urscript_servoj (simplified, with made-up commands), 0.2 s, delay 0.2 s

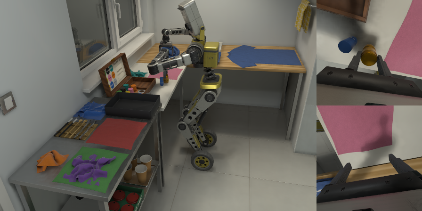R joints 96 72 -88 114 95 -95 -48, 386 -320 142, 0 0 -100, 100 0 0, 110. L joints 76 23 -84 121 79 -97 96, 312 33 64, 0 0 -100, 0 -100 0, 45. Torso joints 354. Base. Camera -242 2148 959, 25 -84 -48, -96 -26 -5
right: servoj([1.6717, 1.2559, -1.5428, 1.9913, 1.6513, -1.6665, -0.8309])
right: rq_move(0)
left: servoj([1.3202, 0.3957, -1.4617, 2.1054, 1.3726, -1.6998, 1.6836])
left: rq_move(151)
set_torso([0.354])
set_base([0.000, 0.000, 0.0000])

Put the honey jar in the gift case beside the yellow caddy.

left: servoj([1.3352, 0.3930, -1.4442, 2.1093, 1.3966, -1.7149, 1.6892])
left: rq_move(181)
